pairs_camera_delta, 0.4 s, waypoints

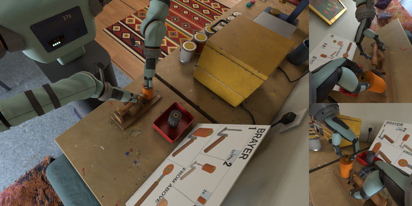R -104 -35 636, 11 -5 99, 91 40 -8, 39, tips 13 13 105, 18 65 105, 4 66 105. L -26 -84 645, -4 47 88, 2 -88 47, 21, tips 14 -23 104, 17 -58 105, 3 -55 105. Base. Camera 644, 4 -48 -88

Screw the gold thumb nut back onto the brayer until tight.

R: position x=+1 y=+0 z=+0 grip=-1 thumb thumb_x=+0 thumb_y=+0 thumb_z=+0 index index_x=+0 index_y=+0 index_z=+0 middle middle_x=+0 middle_y=+0 middle_z=+0 | L: position x=+1 y=+1 z=-1 rotation rx=-1.2 ry=+11.8 rz=+22.0 grip=-16 thumb thumb_x=-3 thumb_y=-9 thumb_z=-2 index index_x=+0 index_y=+5 index_z=-1 middle middle_x=+1 middle_y=+5 middle_z=-2 | base forward=+0 left=+0 turn_left=+0.0
